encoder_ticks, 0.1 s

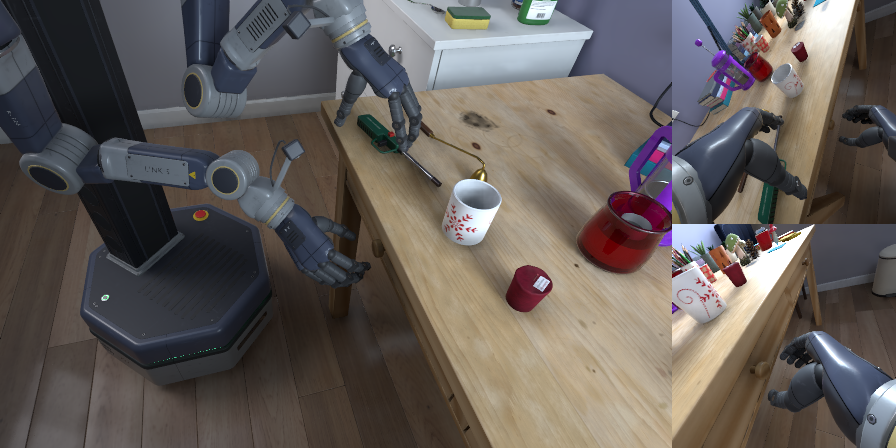R joints 92 -10 -111 88 -31 -35 98, 546 -16 48, 54 62 -57, 71 -70 -9, 52, tips 15 14 124, 21 80 126, 4 81 125, -12 81 122, -28 83 109. L joints -47 40 37 107 -28 -99 -5, 504 93 212, 0 0 -100, -100 0 0, 96, tips 15 12 123, 21 -106 124, 4 -106 125, -13 -107 122, -28 -104 102. Torso joints 430. Camera 708 -432 572, -31 62 -72, 87 49 5
3094,1939,780,3047,1691,1649,3162,52,15,14,124,21,80,126,4,81,125,-12,81,122,-28,83,109,1511,2499,2467,3263,1724,927,1987,96,15,12,123,21,-106,124,4,-106,125,-13,-107,122,-28,-104,102,430

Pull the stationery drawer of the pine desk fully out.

3141,1835,809,2993,1669,1691,3068,52,15,14,124,21,80,126,4,81,125,-12,81,122,-27,84,109,1511,2499,2467,3263,1724,927,1986,96,15,12,123,21,-106,124,4,-106,125,-13,-107,122,-28,-104,102,430
